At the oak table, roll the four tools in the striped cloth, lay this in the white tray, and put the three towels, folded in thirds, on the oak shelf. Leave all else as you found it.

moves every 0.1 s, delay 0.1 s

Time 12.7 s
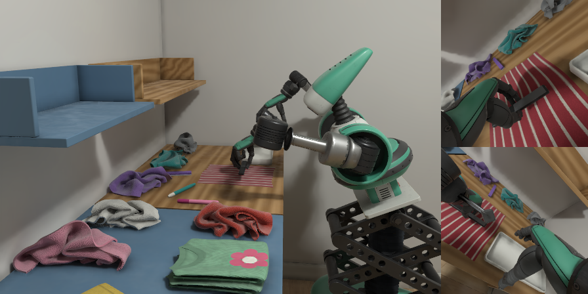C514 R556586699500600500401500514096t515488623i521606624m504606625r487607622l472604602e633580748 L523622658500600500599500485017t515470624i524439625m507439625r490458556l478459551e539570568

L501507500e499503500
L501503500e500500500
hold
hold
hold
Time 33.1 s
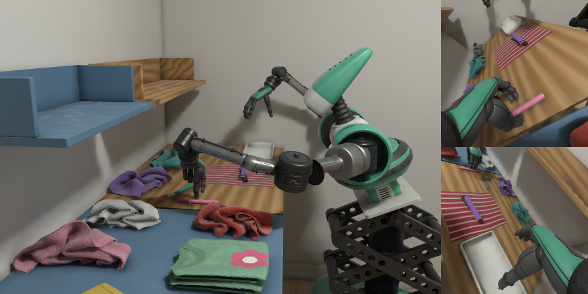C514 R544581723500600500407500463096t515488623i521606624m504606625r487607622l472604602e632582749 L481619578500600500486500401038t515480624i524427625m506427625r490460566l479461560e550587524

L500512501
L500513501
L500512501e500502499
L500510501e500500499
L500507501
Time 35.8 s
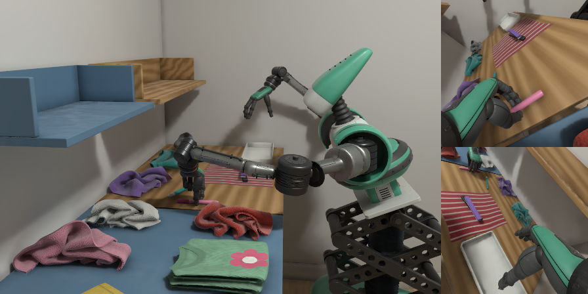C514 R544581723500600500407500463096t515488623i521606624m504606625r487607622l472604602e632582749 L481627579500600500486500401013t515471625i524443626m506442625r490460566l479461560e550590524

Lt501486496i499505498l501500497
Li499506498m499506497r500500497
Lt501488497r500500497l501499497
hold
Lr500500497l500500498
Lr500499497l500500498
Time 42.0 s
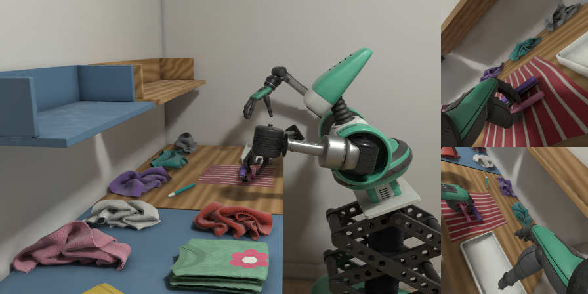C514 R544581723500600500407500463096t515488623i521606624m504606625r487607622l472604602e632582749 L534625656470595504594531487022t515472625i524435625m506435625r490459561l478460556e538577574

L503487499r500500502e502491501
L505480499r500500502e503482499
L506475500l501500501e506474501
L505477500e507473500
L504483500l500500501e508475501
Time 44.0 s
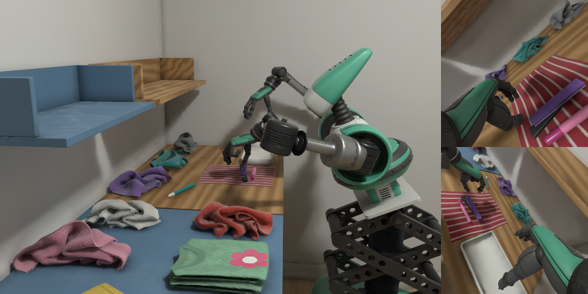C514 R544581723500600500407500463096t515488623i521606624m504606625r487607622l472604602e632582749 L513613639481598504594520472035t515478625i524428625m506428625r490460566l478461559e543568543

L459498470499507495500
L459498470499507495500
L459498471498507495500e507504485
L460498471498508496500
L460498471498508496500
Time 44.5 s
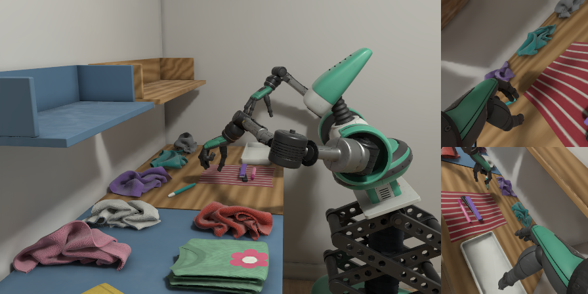C514 R544581723500600500407500463096t515488623i521606624m504606625r487607622l472604602e632582749 L494612625490599503591510460035t515478625i524428625m506428625r490460566l478461559e547573531

L461500471498507495500
L463503475498506496500
L467507479499505497500
L474512485499503499500
L481515490
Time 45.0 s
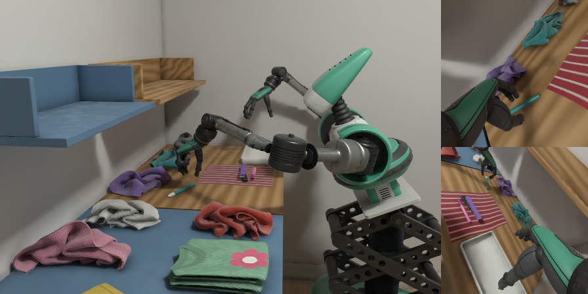C514 R544581723500600500407500463096t515488623i521606624m504606625r487607622l472604602e632582749 L472613610500600501586501448035t515478625i524428625m506428625r490460566l478461559e546576531

L488514494
L494508497500500500500
L498503499
hold
hold
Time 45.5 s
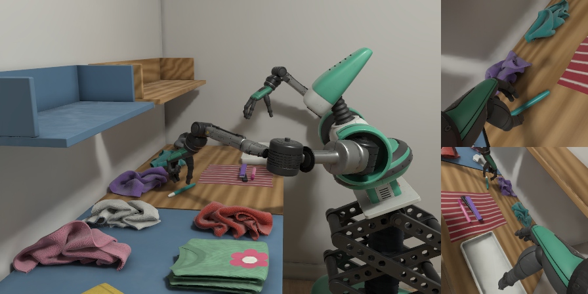C514 R544581723500600500407500463096t515488623i521606624m504606625r487607622l472604602e632582749 L466618607500600500585500447035t515478625i524428625m506428625r490460566l478461559e545579533

L500501501
L500503501e500496501
L500506501e500498500
L500508501
L500512502
L499512502
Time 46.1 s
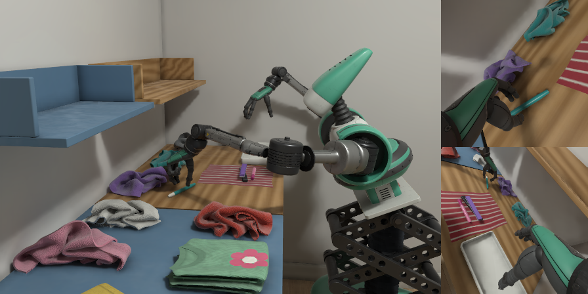C514 R544581723501600500407500463096t515488623i521606624m504606625r487607622l472604602e632582749 L465621607500600500585500447035t515478625i524428625m506428625r490460566l478461559e545579533

L500513502
L500511502
L500507501
L500504500
L500502500
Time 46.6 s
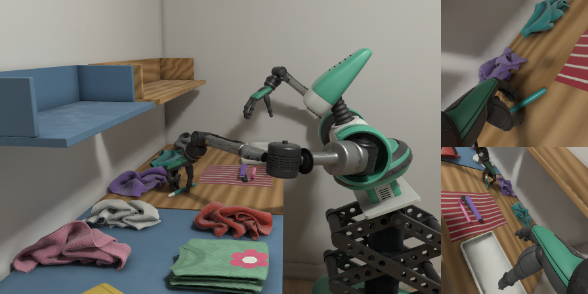C514 R544581723500600500407500463096t515488623i521606624m504606625r487607622l472604602e632582749 L465627608500600500585500447035t515478625i524428625m506428625r490460566l478461559e544582534

hold
hold
Lt500495500i500503500m500503500
Lt500493500i500505500m500505500
Li500505500m500505500
Lt500493500i500505500m500505500
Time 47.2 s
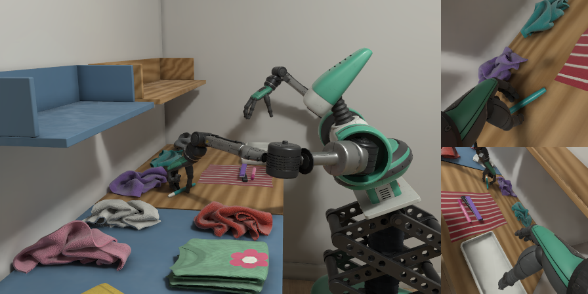C514 R544581723500600500407500463096t515488623i521606624m504606625r487607622l472604602e632582749 L465627608500600500585500447034t515478625i524429625m506429625r490460566l478461559e544582534

Lt501493499i500505500m500505500
Lt501493499i500505500m500505500
Lt500493499i500505500m500505500
Lt500495500i500505500m500505500
Lt500496500i500506500m500505500
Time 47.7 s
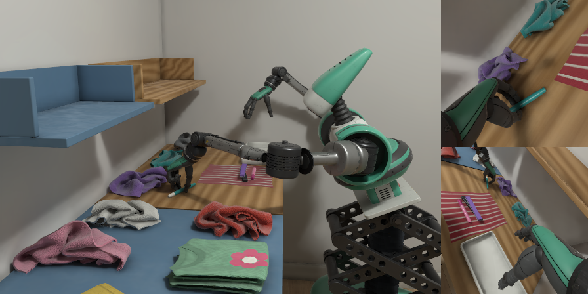C514 R544581723500600500407500463096t515488623i521606624m504606625r487607622l472604602e632582749 L465627609500600500585500447016t515469624i524438626m506438625r490460566l478461559e544582534

Lt500501500i500506500m500506500
Lt500498499i499502499m500502499
Lt501492497i499502498m500502498r500500499l501500499
Lt501486496i499503498m500503498r500500497l501500497
Lt501486496m500504498
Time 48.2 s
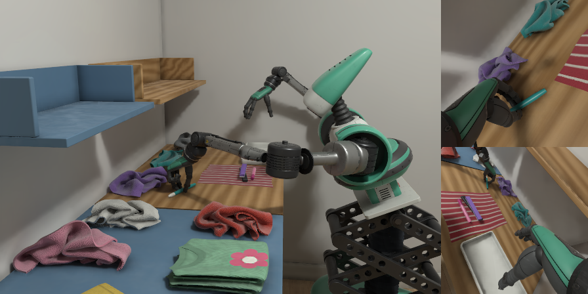C514 R544581723500600500407500463096t515488623i521606624m504606625r487607622l472604602e632582749 L465627609500600500585500447011t515468624i524442625m506442625r490460566l479461559e544582534

Lt501488497i499505499r500500497l501500497
Lr500500497l501499498
Lm499505498l501499498
Lr500500497l500500498
hold
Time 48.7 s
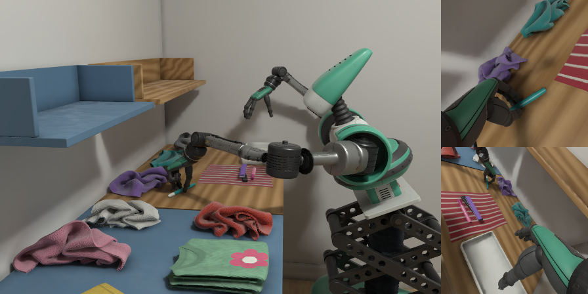C514 R544581723500600500407500463096t515488623i521606624m504606625r487607622l472604602e632582749 L465627609500600500585500447009t515466624i524442625m506441625r490460561l480460555e544582534

Li499505498r500499497l500500498
L500499500
L500495500
L501488500r499499498l500499499
L502481500
L504478500
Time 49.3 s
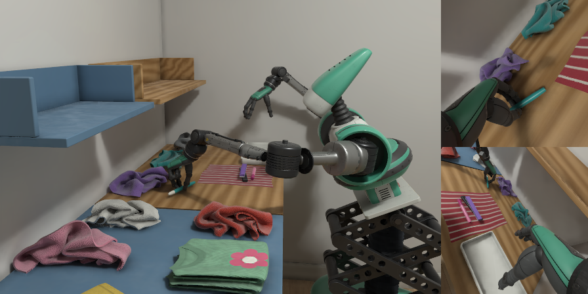C514 R544581723501600500407500463096t515488623i521606624m504606625r487607622l472604602e632582749 L465624609500600500585500447010t515466624i524441625m506441625r490459557l479460552e544581534

L506478502r500498499l500499499
L513482507500499501500
L522486513500497502500e504488496
L532492520501495502500
L540496526501494502500
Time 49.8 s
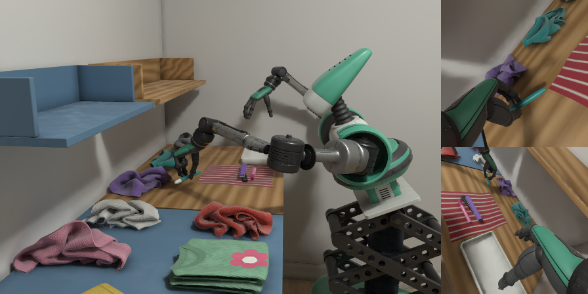C514 R544581723501600500407500463096t515488623i521606624m504606625r487607622l472604602e632582749 L471615611499600500586501449010t515466624i524441625m506441625r490457556l478459551e546577532

L544500528501493502500
L545499529501493503500
L545499529501493503500e498490508
L545499529501493502500e496488513
L546499529501493502500
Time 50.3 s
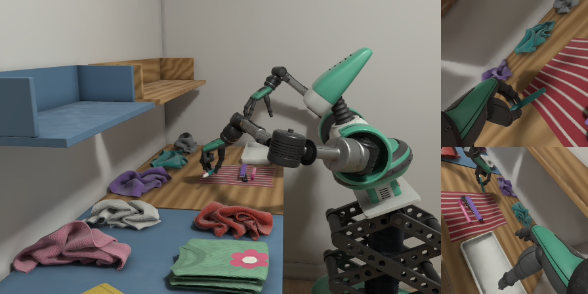C514 R544581723501600500407500463096t515488623i521606624m504606625r487607622l472604602e632582749 L493615625493600502591507460009t515466624i524441625m506441625r490457556l478459551e546573533

L546500529501493502500
L545499529501493502500
L545499529501493502500e492488533
L545500529501493502500e493487538
L545500529501493503500e494488542
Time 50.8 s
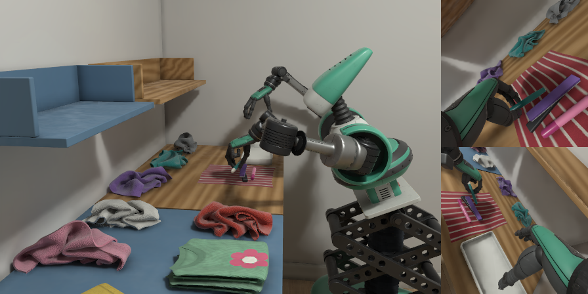C514 R544581723500600500407500463096t515488623i521606624m504606625r487607622l472604602e632582749 L519615642488599502596513474009t515466624i524441625m506441625r490457556l478459551e542568546

L544501528501493503500e496490546
L541502526501494502500e499492546
L532504521501495501500
L521509514501497501500
L510514507
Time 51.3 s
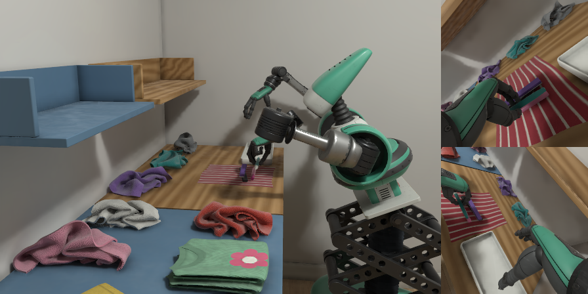C514 R544581723500600500407500463096t515488623i521606624m504606625r487607622l472604602e632582749 L539616654483598503597517484009t515466624i524441625m506441625r490457556l478459551e541563568

L503517502
L500517500
L500516500
L500511500
L500506500
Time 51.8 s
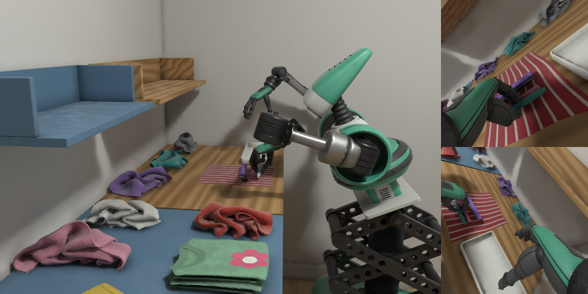C514 R544581723500600500407500463096t515488623i521606624m504606625r487607622l472604602e632582749 L540625656483598503597518485009t515466624i524441625m506441625r490457556l478459551e540566572

L500502500
L500500500500499500500
hold
Lt500489497
Lt500492498i499504499m500504498
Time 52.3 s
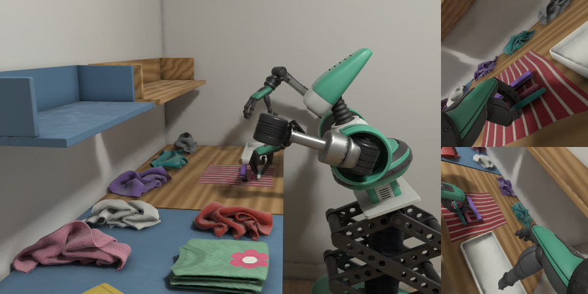C514 R544581723500600500407500463096t515488623i521606624m504606625r487607622l472604602e632582749 L540626656483598503597517486009t515466624i524441625m506441625r490457556l478459551e540567573

Lt500497499i500501499m500501499
Lt501500500i500499500m500499500
Lt500501500i500499500m500499500
Lt500502500i500498500m500498500
Lt500502500i500497500m500498500
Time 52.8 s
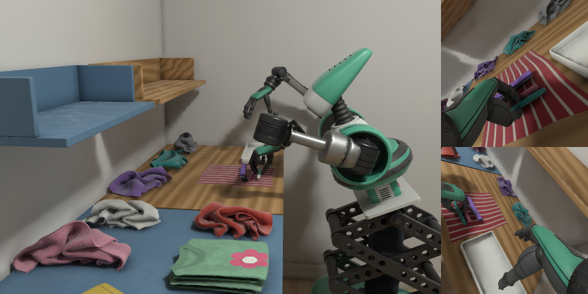C514 R544581723500600500407500463096t515488623i521606624m504606625r487607622l472604602e632582749 L540626656483598503597517486013t515468624i524440625m506440625r490457556l478459551e540567573

Lt500504500i500496500m500496500
Lt500503500r500501502l500501501
Li500498500
Lr500503504l501502505
Lr500502506l501501504
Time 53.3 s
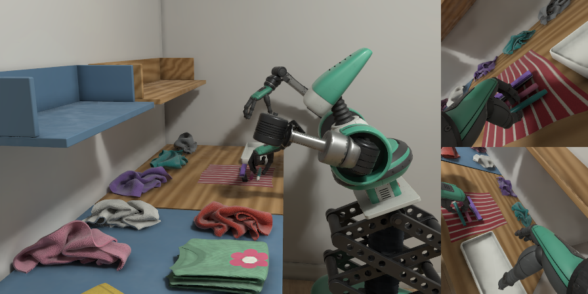C514 R544581723500600500407500463096t515488623i521606624m504606625r487607622l472604602e632582749 L540626656483598503597517486021t514471624i524436625m506436625r490458558l478460552e540567573

Lr500500504
Lr500500504l500500502
hold
Ll500500502
Lr500500501
L501497500l501500502e501495499
L501493499
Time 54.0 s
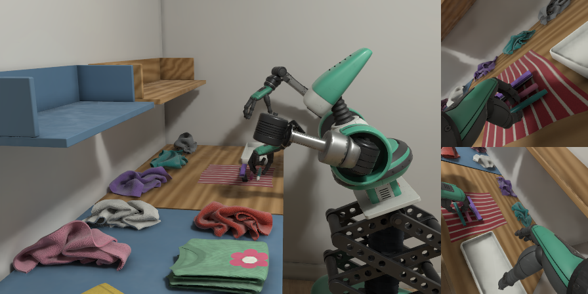C514 R544581723500600500407500463096t515488623i521606624m504606625r487607622l472604602e632582749 L540626656483598503597517486021t514471624i524436625m506435625r490460564l478461557e540567573

L502487498r500500501
L502482496500501499500
L500480489499503498500l500500501
L497481481499505496500
L494483473499506494500
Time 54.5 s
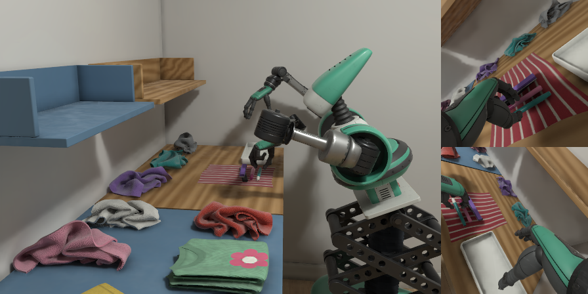C514 R544581723500600500407500463096t515488623i521606624m504606625r487607622l472604602e632582749 L541619653484599503597516484021t514471624i524435625m506435625r490460565l479461559e540564569

L491484467498507493500e505499452
L490484466498508492500
L491484468498507493500
L494490476499505494500
L496493485499504496500
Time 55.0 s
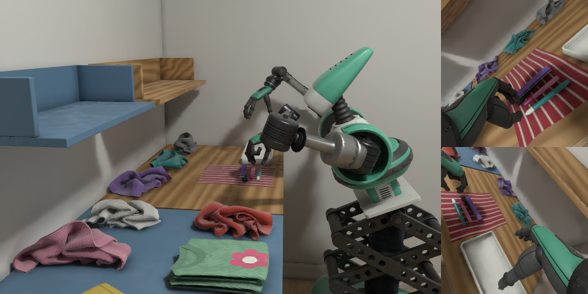C514 R544581723500600500407500463096t515488623i521606624m504606625r487607622l472604602e632582749 L537610637496600501596504471021t514471624i524435625m506435625r490460566l479461560e543565546

L498496493
hold
hold
hold
B496500500
